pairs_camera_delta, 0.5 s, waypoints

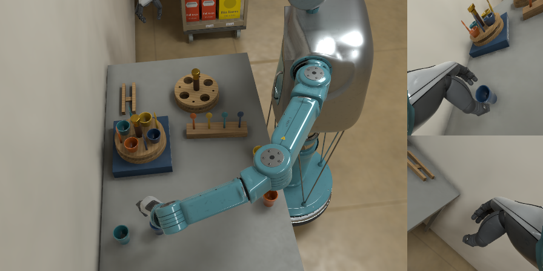R -218 -488 1631, 2 58 81, -98 17 -10, 44, tips 15 17 125, 21 76 126, 5 76 125. L -138 248 1167, 2 59 81, 73 54 -41, 64, tips 15 -7 124, 21 -86 125, 4 -86 125. Base. Camera 1170, -2 -59 -81

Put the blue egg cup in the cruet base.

R: position x=+0 y=+0 z=+0 grip=+1 thumb thumb_x=+0 thumb_y=+0 thumb_z=+0 index index_x=+0 index_y=+0 index_z=+0 middle middle_x=+0 middle_y=+0 middle_z=+1 | L: position x=-1 y=+19 z=+28 rotation rx=-0.1 ry=-0.4 rz=+0.4 grip=+1 thumb thumb_x=+0 thumb_y=+0 thumb_z=+0 index index_x=+0 index_y=+0 index_z=+0 middle middle_x=+0 middle_y=+0 middle_z=+0 | base forward=+0 left=+0 turn_left=+0.0
